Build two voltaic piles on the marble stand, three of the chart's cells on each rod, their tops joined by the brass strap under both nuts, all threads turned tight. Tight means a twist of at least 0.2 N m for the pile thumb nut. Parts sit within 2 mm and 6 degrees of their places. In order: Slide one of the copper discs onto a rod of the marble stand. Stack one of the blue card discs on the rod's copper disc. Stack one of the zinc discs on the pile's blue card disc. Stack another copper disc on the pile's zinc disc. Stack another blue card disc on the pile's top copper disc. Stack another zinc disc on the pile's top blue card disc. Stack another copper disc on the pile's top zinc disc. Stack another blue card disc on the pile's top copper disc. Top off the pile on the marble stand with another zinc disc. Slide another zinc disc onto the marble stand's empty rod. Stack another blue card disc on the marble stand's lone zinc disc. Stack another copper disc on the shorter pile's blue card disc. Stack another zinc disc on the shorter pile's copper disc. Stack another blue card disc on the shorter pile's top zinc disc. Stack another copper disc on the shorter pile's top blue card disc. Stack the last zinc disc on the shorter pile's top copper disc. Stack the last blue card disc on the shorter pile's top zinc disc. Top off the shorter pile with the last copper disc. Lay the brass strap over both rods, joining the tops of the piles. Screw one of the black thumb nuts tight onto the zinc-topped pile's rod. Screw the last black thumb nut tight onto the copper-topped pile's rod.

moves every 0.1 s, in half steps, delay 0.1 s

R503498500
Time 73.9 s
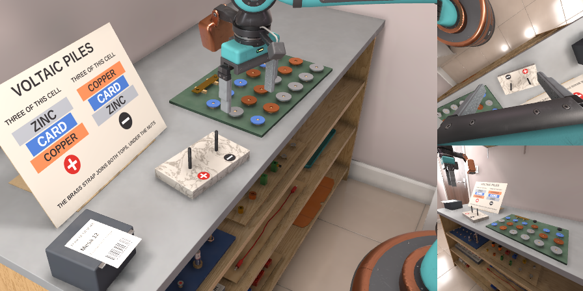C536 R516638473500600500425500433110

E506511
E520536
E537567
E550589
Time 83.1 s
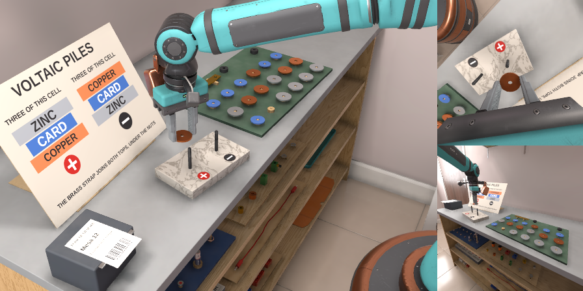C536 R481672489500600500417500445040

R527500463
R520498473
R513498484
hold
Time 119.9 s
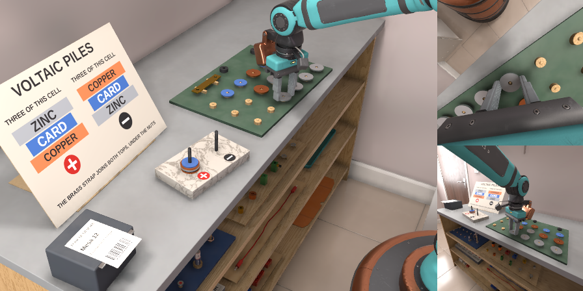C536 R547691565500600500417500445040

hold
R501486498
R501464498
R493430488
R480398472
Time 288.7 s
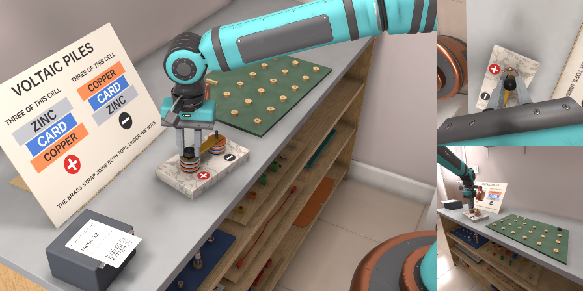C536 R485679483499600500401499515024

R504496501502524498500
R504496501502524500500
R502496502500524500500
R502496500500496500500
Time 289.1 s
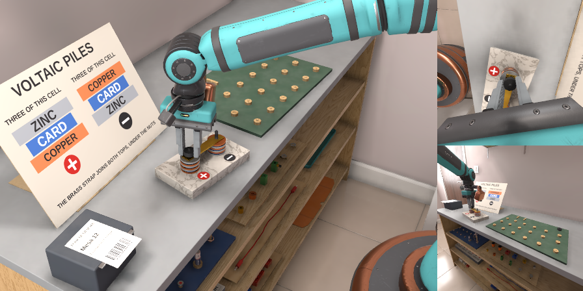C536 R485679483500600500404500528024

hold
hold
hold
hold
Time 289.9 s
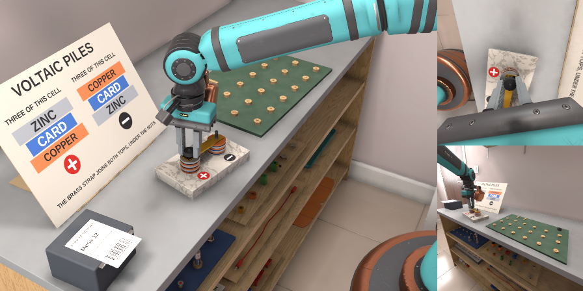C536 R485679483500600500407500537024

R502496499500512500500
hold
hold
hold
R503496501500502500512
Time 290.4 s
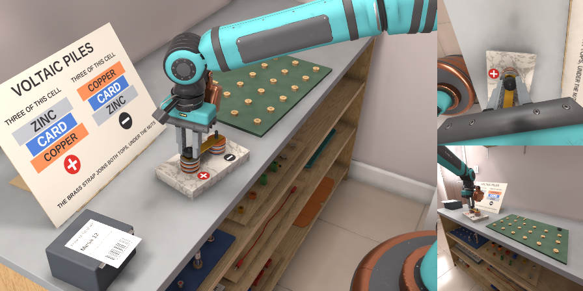C536 R485679483500600500409500541024

hold
hold
hold
hold
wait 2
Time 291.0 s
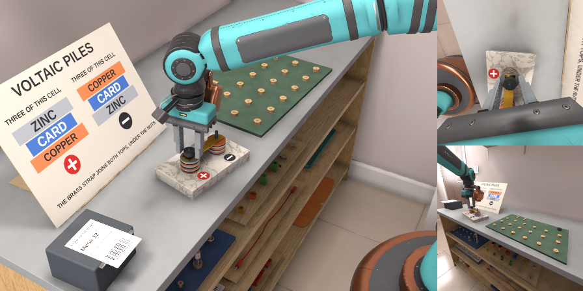C536 R485679483500600500409500542036

R502498499
hold
R503498497
R504498498
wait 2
R504476509
R509458524
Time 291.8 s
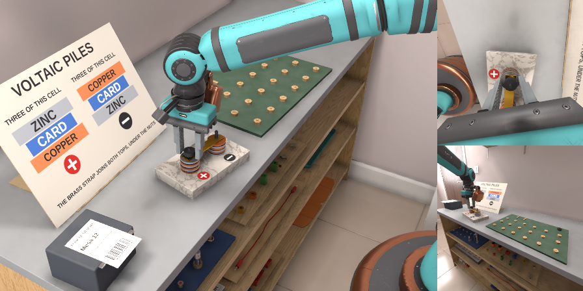C536 R485679483500600500409500542036

R521452565
R535462605500498500500
R544476638500490500500
R547488650500478500500
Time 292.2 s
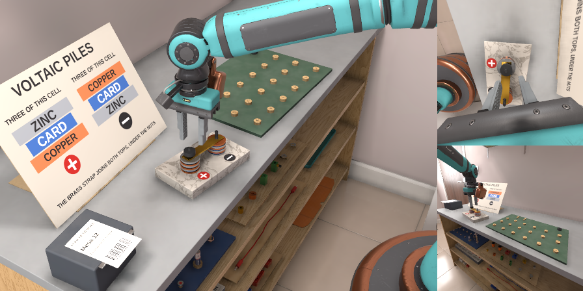C536 R488673494500600500409500541036

R549494656500462500500
R549498655503446501500
R551498656503432501500
R550498657502422501500
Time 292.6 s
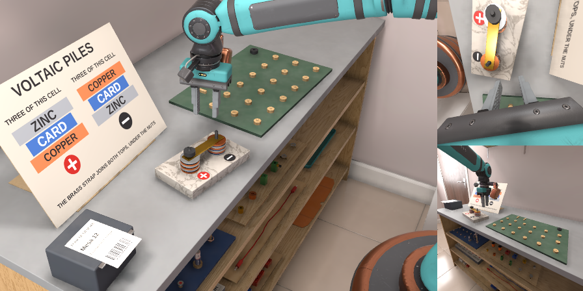C536 R496672519499600499402500520036

R550496656502418500500
R550498656502414500500
R549498657502414500500
R549498657502414500500
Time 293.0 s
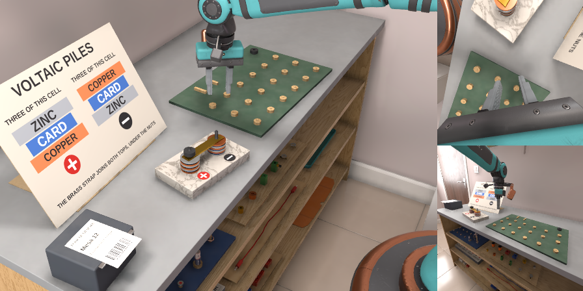C536 R503672545499600499404499474036

R550498658503414499500
R551498658503412499500
R550498658503412499500
R548498658502414501500
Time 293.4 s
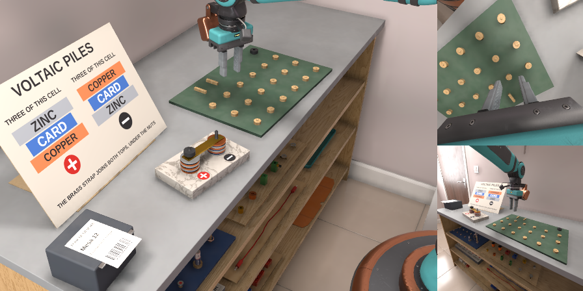C536 R510672567500600499423499436036

R549498656501414501500
R549498657503414500500
R549498656503414501500
R548498655502416499500
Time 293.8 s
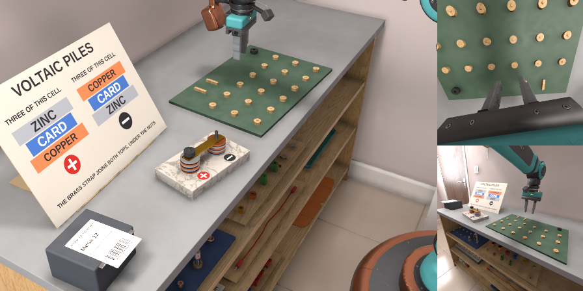C536 R518672593499600499463499407036

R548500655502420500500
R548504653502428500500
R546524645502442500500
R543546632500458500500
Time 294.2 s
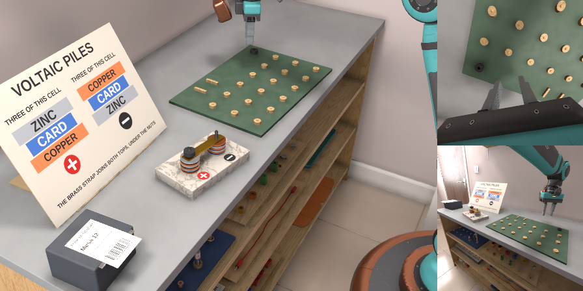C536 R526672622499600500513500401036

R530564595500474500500
R518566556
R507546521
R503524505
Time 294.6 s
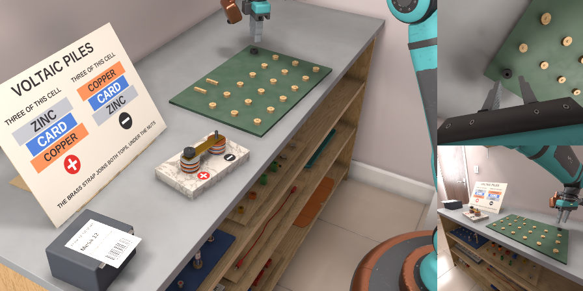C536 R531681637499600499528499404036

R502506501502500499500
hold
R501498498
hold
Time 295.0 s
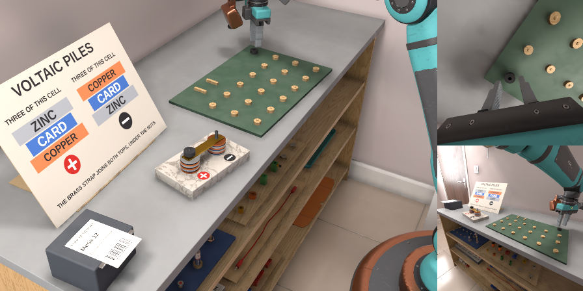C536 R531684638500600500528500404036

hold
hold
R497498495
hold
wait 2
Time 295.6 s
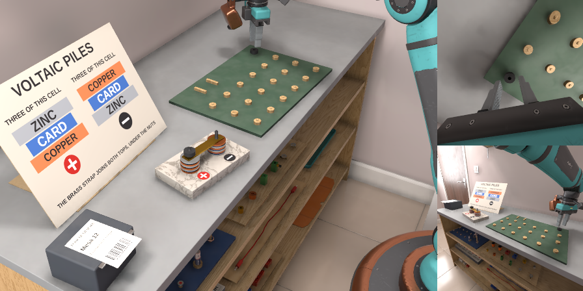C536 R531685638500600500528500404036

R501496498
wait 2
R500512500
R498526501
R498536501
R500536500
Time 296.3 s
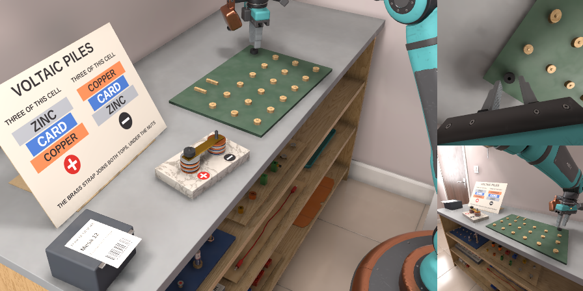C536 R531687638500600500528500404036

R501528498
R501518498
R501510498
hold
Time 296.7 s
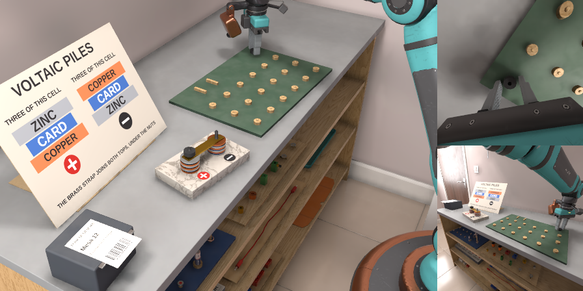C536 R531692638500600500528500404036

hold
hold
hold
R501496498500500500464
hold
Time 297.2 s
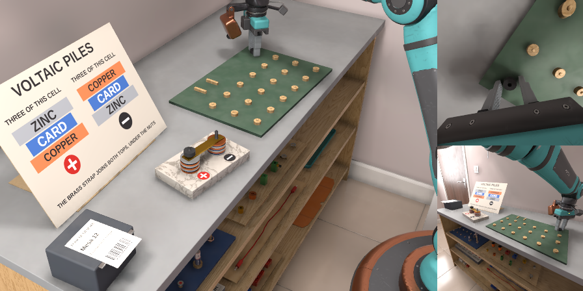C536 R531693638500600500528500404036

hold
hold
R500486500
R501462498
R499428489
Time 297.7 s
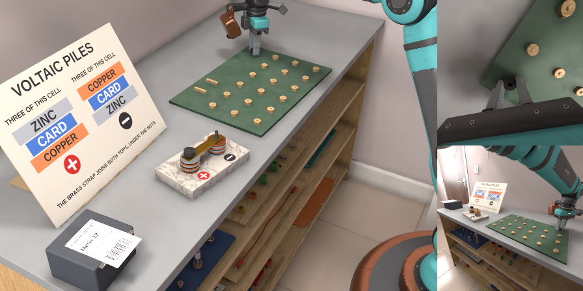C536 R531692638500600500528500404025

R495392474500498500500
R488386442500490500500
R481406403500480500500
R473440370500462500500
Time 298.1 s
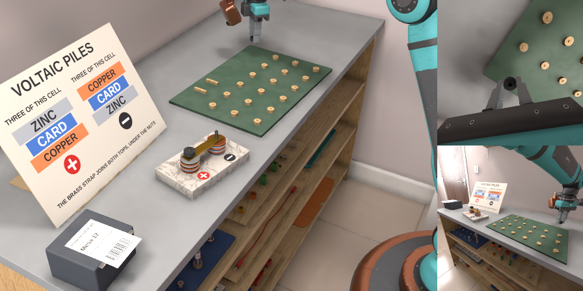C536 R530678635500600500530500405025

R469468352500444500500
R466486346500428500500
R465496343500418500500
R467498342499412502500
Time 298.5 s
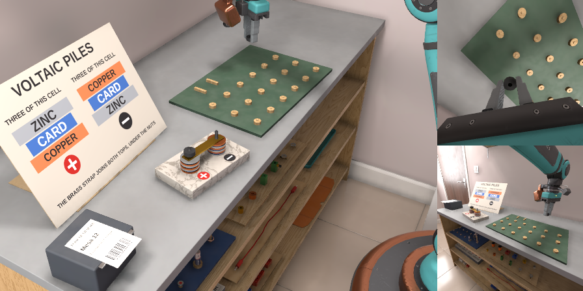C536 R524671609500600501559501420025

R466498341499410502500
R468498342497410500500
R467498342499410498500
R466498342499408498500
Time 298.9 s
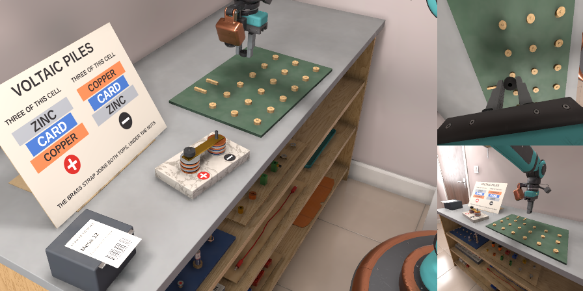C536 R519671587499600501588501453025

R466498342498408501500
R467498341498408500500
R467498342498410500500
R467498341498410500500
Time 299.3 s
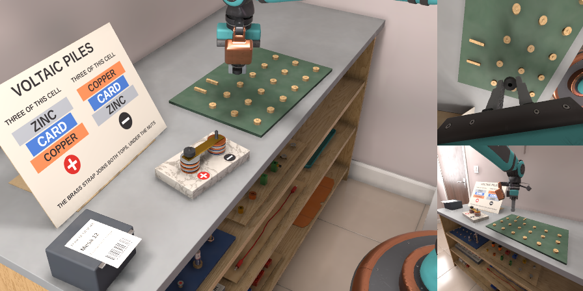C536 R513671561500600501600500503025

R467498343498408500500
R468500342498410499500
R466498342500414500500
R467498341499426502500
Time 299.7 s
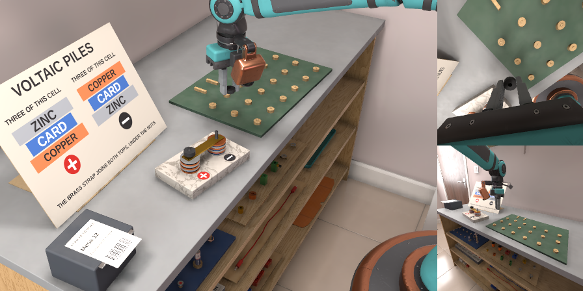C536 R508671535500600501585500553025

R468498341499442502500
R471500359497460500500
R476504383497476500500
R485504421
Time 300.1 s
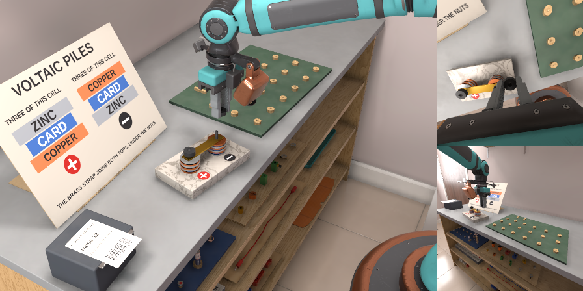C536 R502671509500600501561499579025

R491502457
hold
hold
R502498499
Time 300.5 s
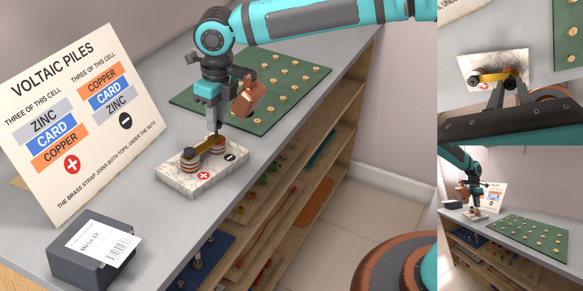C536 R500672499500600500557500582025

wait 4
R504496502
hold
hold
hold
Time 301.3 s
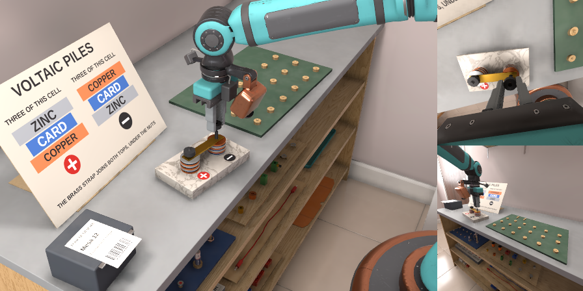C536 R500672500500600500557500582025

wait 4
R503504501
R503508501
R503514501
R503516501
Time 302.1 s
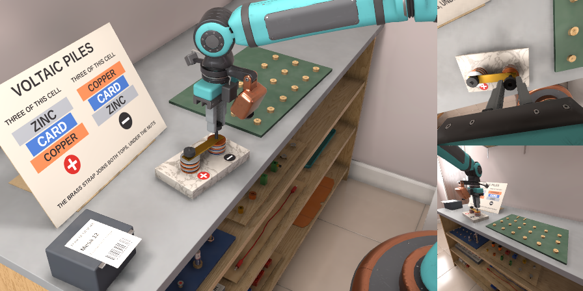C536 R500673500500600500557500582025

R503518501
R503520501
R503518501
R503514501
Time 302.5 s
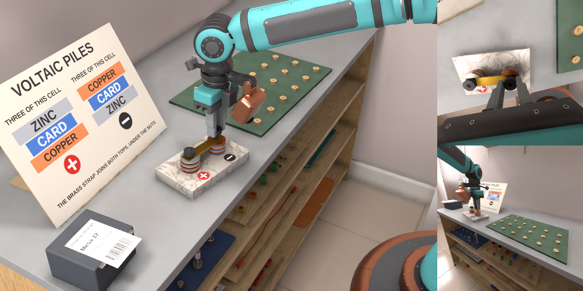C536 R500676500500600500557500582025

hold
R502502499
hold
hold
R502500499501546502500
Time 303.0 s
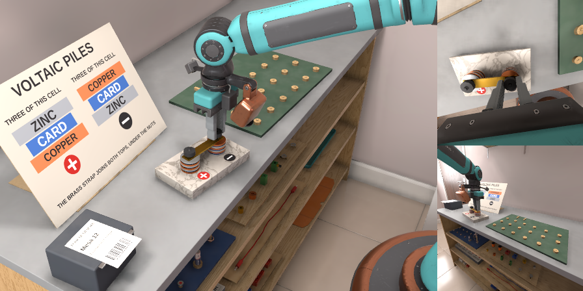C536 R500678500500600500557500582025

R503500501500590500500
R503500500500626500500
R503500500500638500500
R503500499500642500500
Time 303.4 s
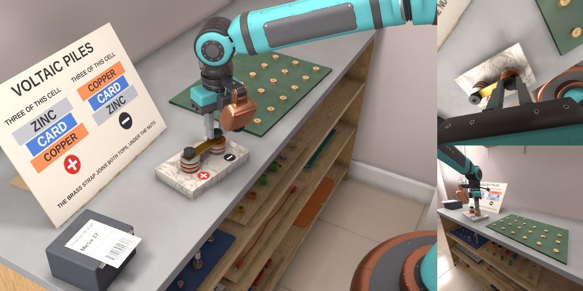C536 R500678500500600500589500546025

R502500501500644500500
R502500500500644500500
R502500500500644500500
R502500500500644500500
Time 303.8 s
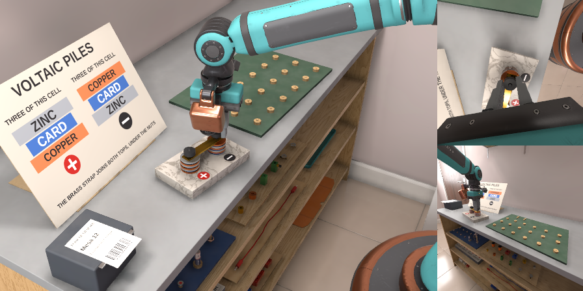C536 R500678500500600500595500467025

R502500499498644501500
R502500499498644501500
R501500499499644501500
R502500501499644502500
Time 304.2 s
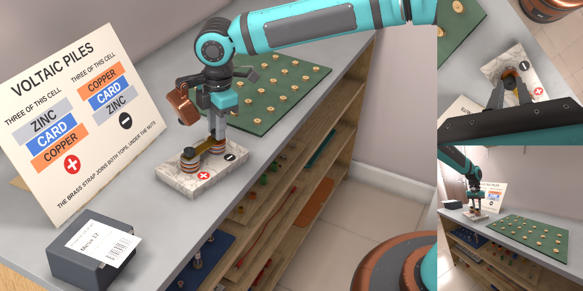C536 R500678500500600500541500409025

R502500501499644502500
R502500500500644502500
R502500500500644500500
R502500499500644500500
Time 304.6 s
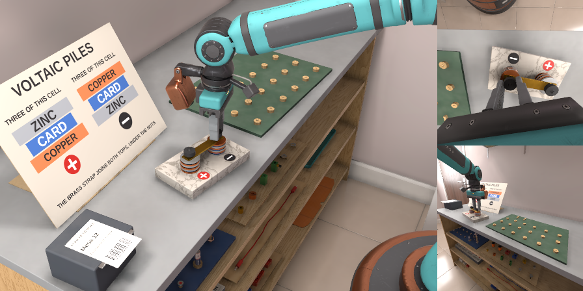C536 R500678500500600500452500412025

R500500500500644500500
R501500502500644500500
R502500501499644502500
R502500501499644502500
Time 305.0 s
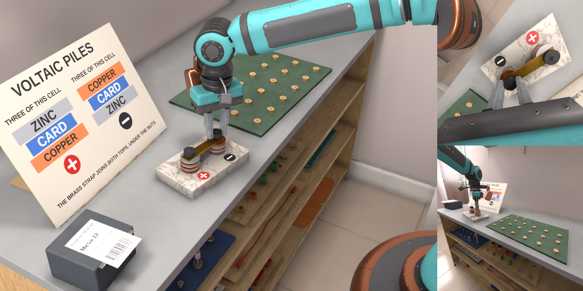C536 R500678500500600500406500465025

R502500501500644500500
R502500500500644500500
R502498502500644500500
R503498501500644500500
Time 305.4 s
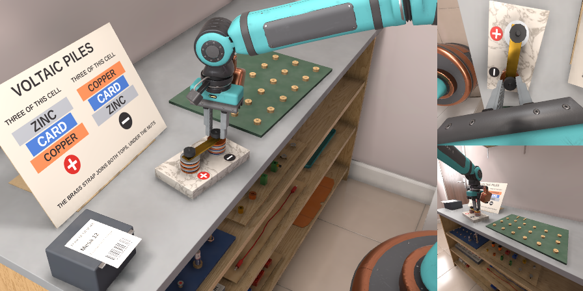C536 R500678500500600500410500545025

R503498501500632500500
R503498500500614500500
R502498501500584500500
R502498501500554500500
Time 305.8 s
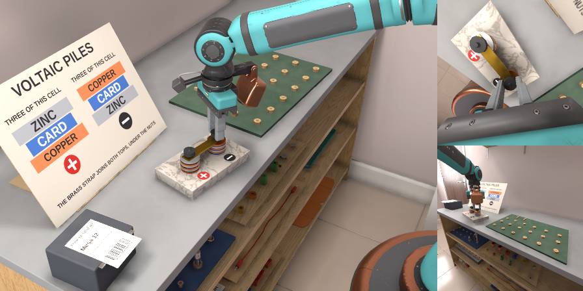C536 R500678500500600500468500595025

R502498501500496500500
R502498501500436500511
R502498501500388500500
R502498501502366501500
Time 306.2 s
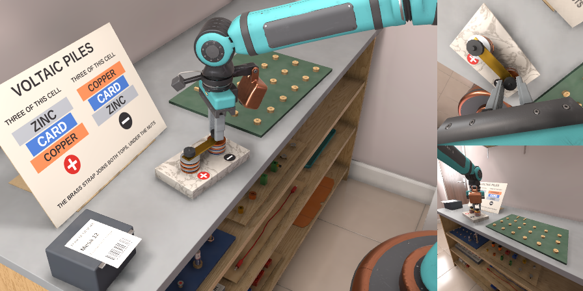C536 R500678500500600500449500586036

R503498499502358501500
R504498498501358501500
R503498500500358500500
R503496501500358500500
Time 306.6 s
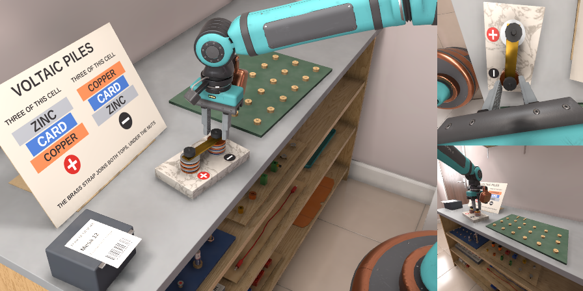C536 R500678500500600500403500523036

R502496500500356500500
R502496500500356502500
R502498498502358502500
R503498499502358501500
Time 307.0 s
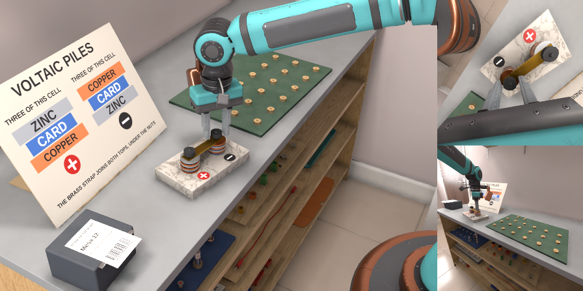C536 R500678500500600500417500444036

R503498499500358500500
R503496500500358500500
R503496501500358500500
R503496501500358500500
